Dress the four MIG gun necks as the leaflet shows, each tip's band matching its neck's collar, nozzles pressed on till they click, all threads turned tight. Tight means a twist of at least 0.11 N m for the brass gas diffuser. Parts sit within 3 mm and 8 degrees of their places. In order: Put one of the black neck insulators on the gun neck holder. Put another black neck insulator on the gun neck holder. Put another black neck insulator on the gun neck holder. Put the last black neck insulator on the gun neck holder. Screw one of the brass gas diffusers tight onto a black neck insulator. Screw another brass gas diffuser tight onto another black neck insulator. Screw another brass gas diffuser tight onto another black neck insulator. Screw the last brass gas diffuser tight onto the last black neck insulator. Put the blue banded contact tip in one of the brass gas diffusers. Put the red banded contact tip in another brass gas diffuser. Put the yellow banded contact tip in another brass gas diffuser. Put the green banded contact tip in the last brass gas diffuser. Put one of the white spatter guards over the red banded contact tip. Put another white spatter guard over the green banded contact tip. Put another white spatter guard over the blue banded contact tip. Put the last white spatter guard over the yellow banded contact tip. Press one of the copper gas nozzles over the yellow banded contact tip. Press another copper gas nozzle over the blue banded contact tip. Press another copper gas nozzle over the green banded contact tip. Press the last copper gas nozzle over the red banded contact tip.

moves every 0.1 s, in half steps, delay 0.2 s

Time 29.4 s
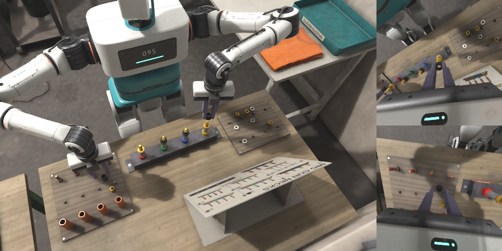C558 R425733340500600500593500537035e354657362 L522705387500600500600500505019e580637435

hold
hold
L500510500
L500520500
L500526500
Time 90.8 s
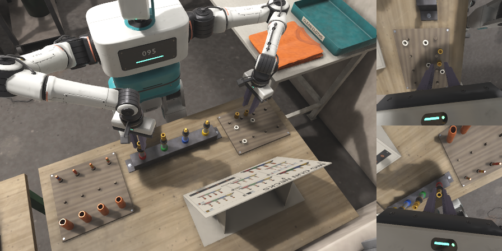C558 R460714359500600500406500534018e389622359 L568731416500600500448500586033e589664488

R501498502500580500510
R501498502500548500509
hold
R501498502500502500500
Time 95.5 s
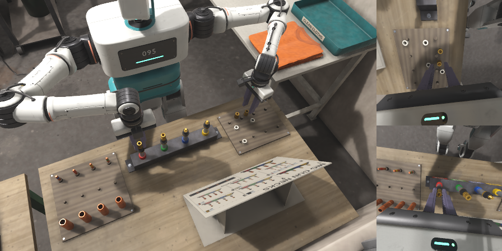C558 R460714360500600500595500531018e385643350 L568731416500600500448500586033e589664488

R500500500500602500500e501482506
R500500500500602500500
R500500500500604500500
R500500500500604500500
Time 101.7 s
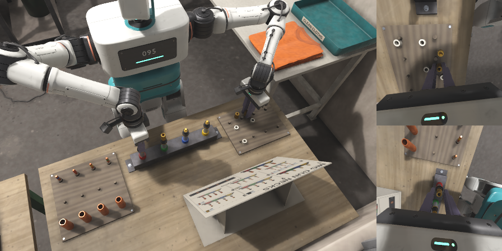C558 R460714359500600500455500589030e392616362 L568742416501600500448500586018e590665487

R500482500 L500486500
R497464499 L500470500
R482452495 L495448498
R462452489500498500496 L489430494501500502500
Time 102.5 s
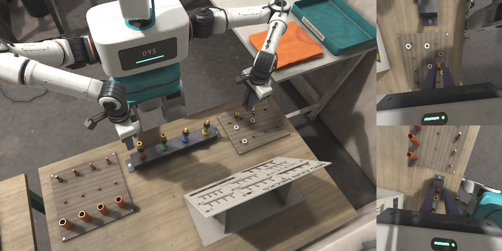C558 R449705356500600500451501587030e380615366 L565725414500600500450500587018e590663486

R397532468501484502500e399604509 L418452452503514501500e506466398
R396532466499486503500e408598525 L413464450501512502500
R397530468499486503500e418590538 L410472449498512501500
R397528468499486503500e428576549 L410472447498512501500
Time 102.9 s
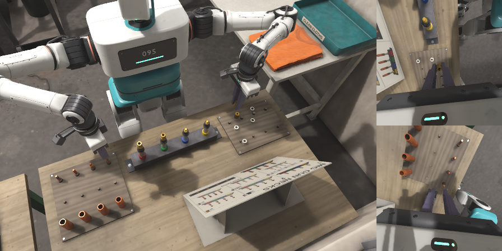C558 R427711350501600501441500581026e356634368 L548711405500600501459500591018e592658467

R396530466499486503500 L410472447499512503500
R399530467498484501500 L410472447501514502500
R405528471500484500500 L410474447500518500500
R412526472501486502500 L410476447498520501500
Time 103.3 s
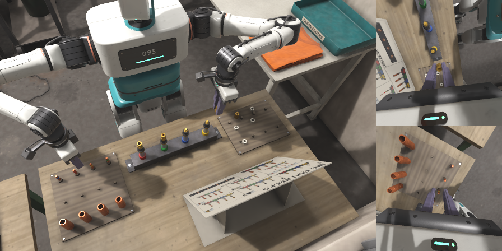C558 R404718343501600500433500574026e340652378 L529705394500600500468500595018e587651443

R430524477499486503500 L416480451498518501500
R451522485499486503500 L424488456498516501500
R473518490499488503500 L439500464498512501500
R489514494498492501500 L457512474499506503500
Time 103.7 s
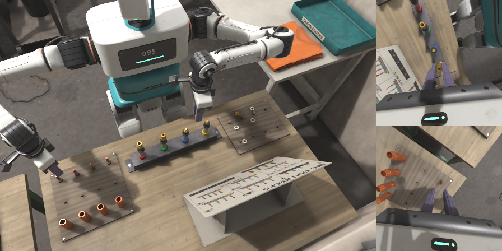C558 R387724338501600500425500566026e333663389 L510700383501600501481499598018e575645422

R497510499 L478518486
L491518495498502501500
R500502500 L498512501
L501506502500500500500
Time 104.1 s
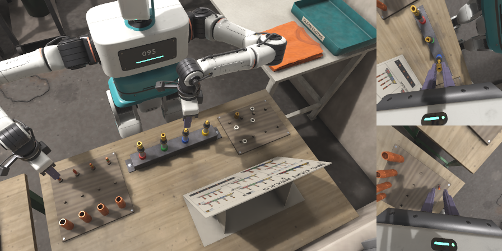C558 R384727337500600500422500562026e332665391 L501703378500600500485500599018e567645413

hold
hold
hold
hold
hold
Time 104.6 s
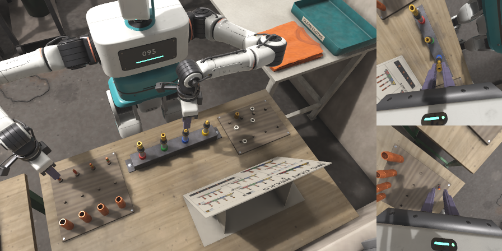C558 R384727337500600500422500562026e332666391 L501704378500600500486500599018e567646413

L502512499
L501524497
L499530498
L500530500e502508499
L500526500
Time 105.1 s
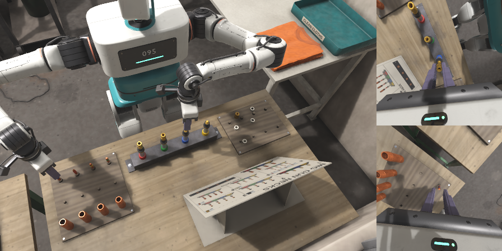C558 R384727337500600500422500562026e332666391 L502708378500600500486500599018e568648413

L500520500
L500514500
L502512499
hold
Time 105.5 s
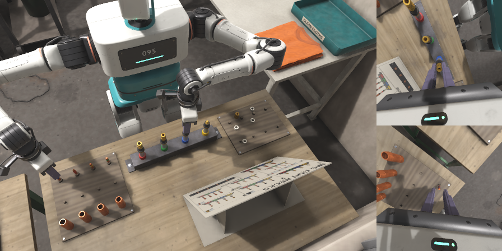C558 R384727337500600500422500562026e332665391 L501713378500600500486500599018e568650413

hold
hold
L502504499500536500500
L502504499500572500500
L502504499500592500500
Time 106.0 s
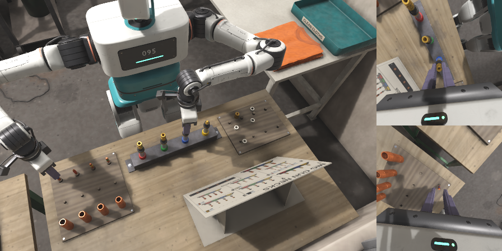C558 R384727337500600500422500562026e332665391 L501713378500600500486500599018e568650413

L502504499499600498500
L502504499499604498500e499506498
L502504499500606500500
L502504499500606500500
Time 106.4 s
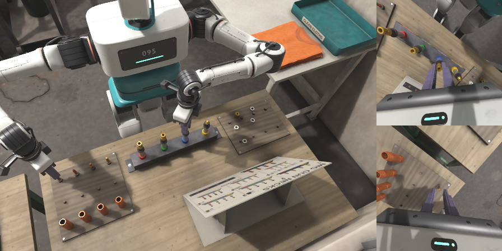C558 R384727337500600500422500562026e332665391 L501713378500600500547500588018e568653412

L502504499500606500500
L503502501500606500500
L503502501499606498500
L503502501499606498500e499506498
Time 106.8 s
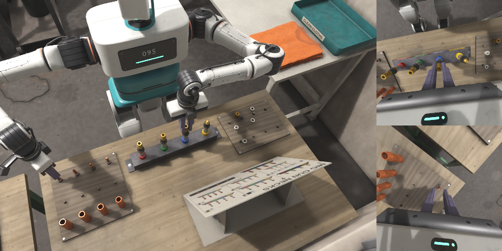C558 R384727337500600500422500562026e332666391 L501713378500600500596501529017e568655412

L503502501500606500500
L503502501500606500500
L504502500499606498500
L504502500499606498500
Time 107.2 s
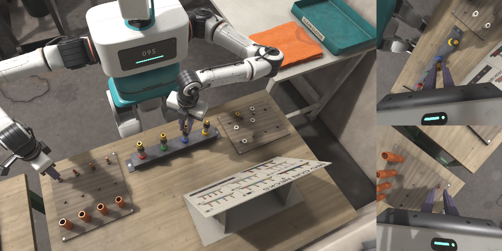C558 R384727337500600500422500562026e332665391 L501714378499600500588500452017e568657411

L504502500499606498500e500502500
L504502500499606498500
L506502499499606498500
L506502499499606498500
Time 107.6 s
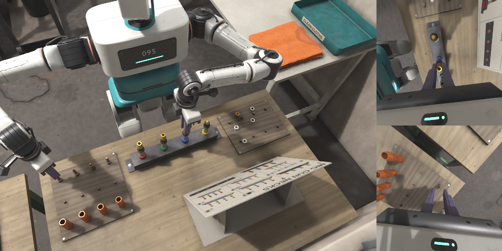C558 R384727337500600500422500562026e332665391 L501714378499600500528500404017e568659411

L506502499499606498500
L505502497499606498500e501486502
L505502497499604498500e504480505
L505502497498604501500
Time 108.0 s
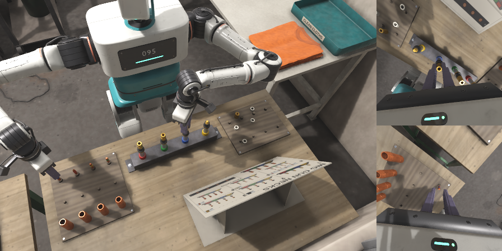C558 R384727337500600500422500562026e332665391 L501714378500600500451500413017e567662410

L505502497500606500500
L505502497497606499500e500506500
L503502497497606499500
L503502497500606500500
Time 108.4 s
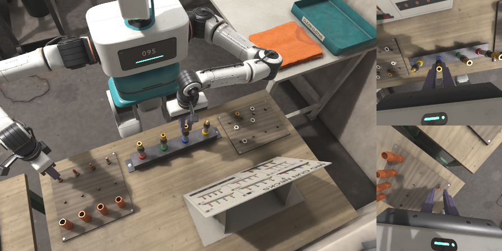C558 R384727337500600500422500562026e332665391 L501714378500600501404500473017e567660411

L503502497500604500500
L503500497498596501500e501500502
L503502497498584501510
L501500497500550500500
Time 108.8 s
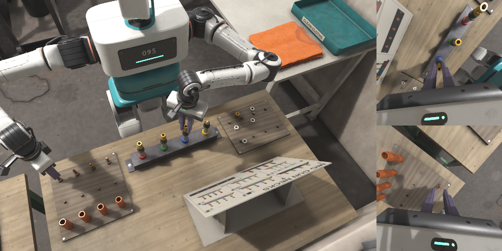C558 R384727337500600500422500562026e332665391 L501714378500600500413500549017e567662410

L501500497500518500500
hold
hold
hold
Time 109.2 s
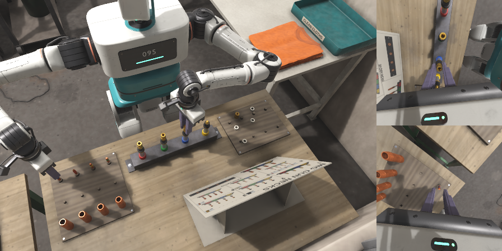C558 R384727337500600500422500562026e332666391 L501714378500600501439500579027e567662410

L500500500500494500500
L500500500500466500500
L500500500500434500500
L500500500500414500500
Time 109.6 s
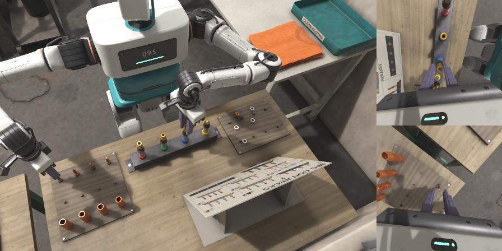C558 R384727337500600500422500562026e332666391 L501714378500600500435500576027e567662410

L500500500500404500500
L500500500500398500500e501488502
L500500500500398500500
L500500500500398500500
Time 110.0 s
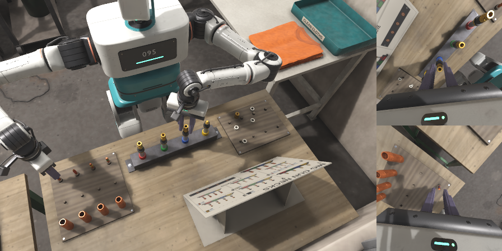C558 R384727337500600500422500562026e332666391 L501714378500600500402500520027e567661411

L500502500502398499500
L500500500502398499500
L500500500500398500500e498486501
L500500500500400500500
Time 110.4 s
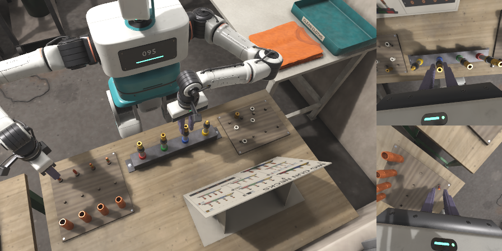C558 R384727337500600500422500562026e332666391 L501714378500600500416500446027e568660411

L500500500500400500500
L500500500500398500500
L500500500500398500500e502484504
L500500500500398500500
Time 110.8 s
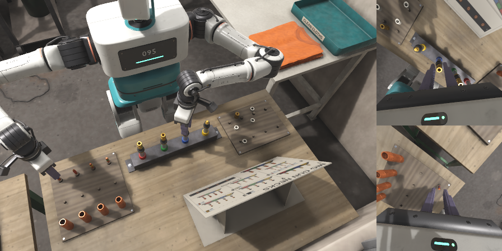C558 R384727337500600500422500562026e332666391 L502714378500600500477500403027e568658411

L500500500502398499500
L500500500502398499500
L500498500500400500500
L500500500500400500500e502488504
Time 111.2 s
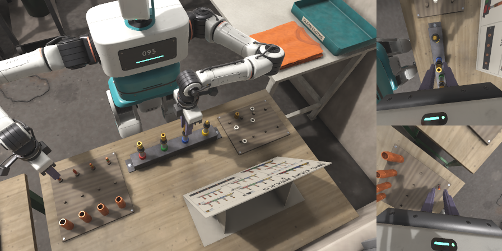C558 R384727337500600500422500562026e332665391 L502714378500600500551500414027e568655412

L500500500500398500500
L500500500500398500500
L500500500500400500500e499486503
L500500500500406500500
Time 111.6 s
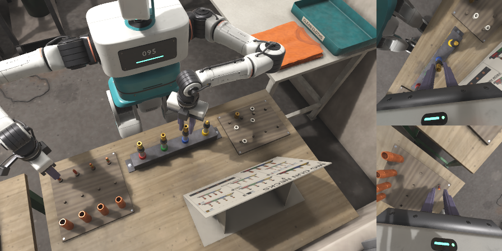C558 R384727337500600500422500562026e332665391 L502714378500600500596500473027e568653412

L500500500500420500500
L500500500500452500500
hold
hold
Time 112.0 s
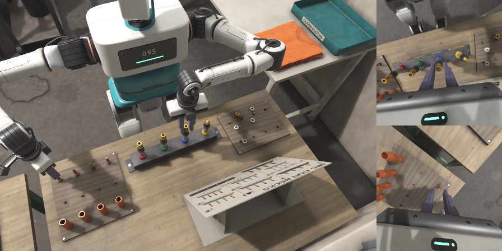C558 R384727337500600500422500562026e332666391 L502714378500600500593500536027e568650413

L500500500501500502473
hold
hold
hold
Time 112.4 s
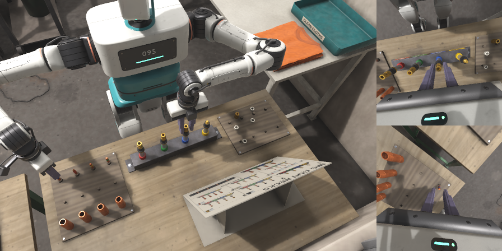C558 R384727337500600500422500562026e332666391 L502714378500600500592500539027e568650413

hold
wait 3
L503500501499536498500
L503500501499570498500e499504498
L503500501499590498500
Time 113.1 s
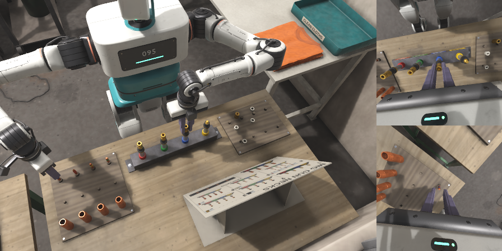C558 R384727337500600500422500562026e332666391 L501714378499600500592501539018e568650413

L503500501499598498500
L503500501499602498500
L503500503499602498500e499508498
L505500502499604498500
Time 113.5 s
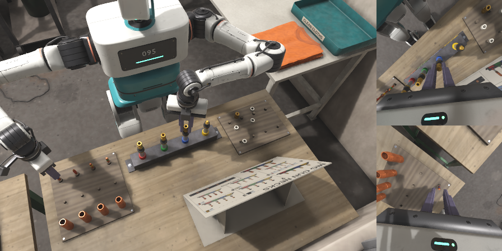C558 R384727337500600500422500562026e332666391 L501714378499600500598500478018e568652412

L505500502501604497500
L504500500501602497500
L504500500499602498500e499506498
L506500499499604498500
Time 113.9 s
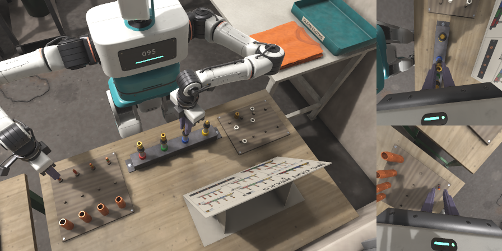C558 R384727337500600500422500562026e332666391 L501714378499600500555500417018e568655412

L506500499499604498500
L506500499499602498500
L506500499499602498500e503504501
L505500497499602498500
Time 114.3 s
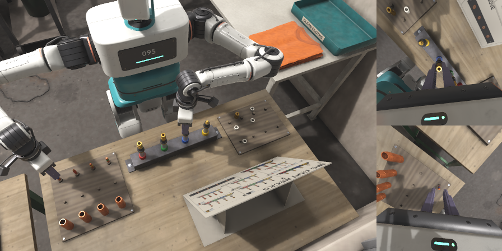C558 R384727337500600500422500562026e332666391 L501714378499600500482500402018e568657411

L505500497497602499500
L505500497498602501500
L505500497500604500500
L505500496500604500500e500500500
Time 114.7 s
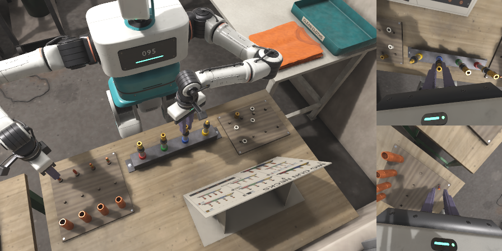C558 R384727337500600500422500562026e332665391 L501714378500600500419500441018e568659411

L505498496498602501500
L503498497498602501500
L503498497498602501500
L503498497498594501500
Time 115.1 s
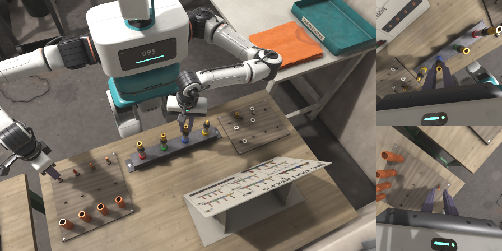C558 R384727337500600500422500562026e332666391 L501714378500600501401500514018e567660411

L503498497498580501510
L501498497498548501500
L501498497500518500500
hold
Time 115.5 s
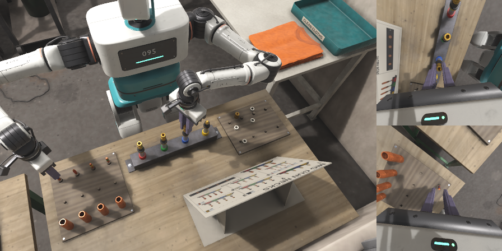C558 R384727337500600500422500562026e332666391 L501714378500600501433500574018e567663410

hold
L500500500
L500500500498494501500
L500500500498466501500
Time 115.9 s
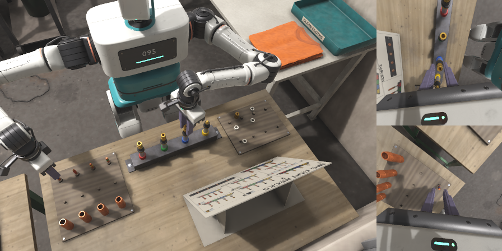C558 R384727337500600500422500562026e332666391 L502714378500600501439499579028e567663410

L500500500500434500500e501488502
L500500500502414499500
L500500500502404499500
L500500500500400500500
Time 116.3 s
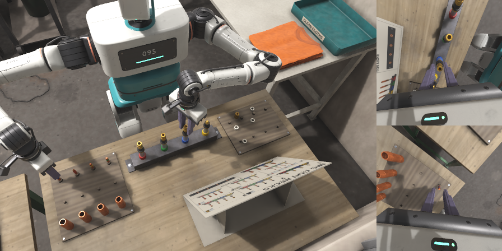C558 R384727337500600500422500562026e332666391 L501714378500600500421500561028e568662411

L500500500499398498500
L500500500500398500500
L500500500500398500500e501490502
L500500500500398500500
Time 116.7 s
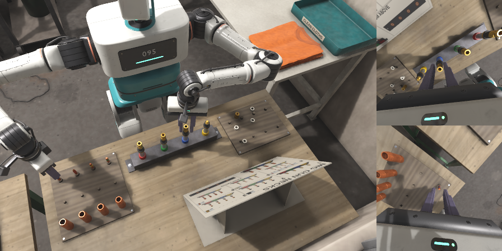C558 R384727337500600500422500562026e332666391 L502714378500600500402500482028e568660411

L500500500500398500500
L500500500500398500500e498486501
L500500500500398500500
L500500500500400500500
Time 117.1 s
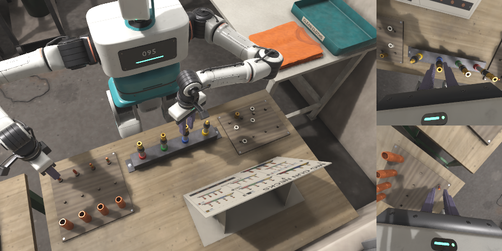C558 R384727337500600500422500562026e332666391 L502714378500600500435500424028e568659411

L500500500500400500500
L500500500502398499500e501486502
L500500500502398499500
L500500500500398500500
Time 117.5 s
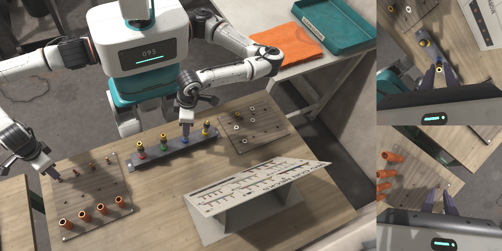C558 R384727337500600500422500562026e332666391 L502714378500600499505499400028e568657412

L500500500500398500500
L500500500500398500500
L500500500500400500500e499484503
L500500500500400500500
